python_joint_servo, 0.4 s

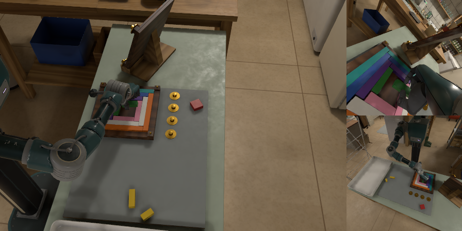R joints 72 3 -95 81 76 -46 -17, 459 245 76, 11 -1 -99, -6 100 -2, 8, tips 18 30 107, 18 62 108, 7 45 63, -10 43 56, -22 41 51. Torso joints 732. Base. Camera 736 -572 1144, -7 59 -81, 99 11 -1
arm.servo_j([1.254, 0.053, -1.651, 1.421, 1.335, -0.802, -0.301])
arm.gripper.move(0.008)
arm.move_thumb(0.018, 0.030, 0.107)
arm.move_index(0.018, 0.062, 0.108)
arm.move_middle(0.007, 0.045, 0.063)
arm.move_ring(-0.010, 0.043, 0.056)
arm.move_little(-0.022, 0.041, 0.051)
torso.move(0.732)
base.move(0.000, 0.000, 0.000)

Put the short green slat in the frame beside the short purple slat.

arm.servo_j([1.228, -0.030, -1.665, 1.370, 1.264, -0.784, -0.242])
arm.gripper.move(0.000)
arm.move_thumb(0.018, 0.037, 0.103)
arm.move_index(0.020, 0.052, 0.104)
arm.move_ring(-0.010, 0.044, 0.056)
arm.move_little(-0.021, 0.041, 0.052)
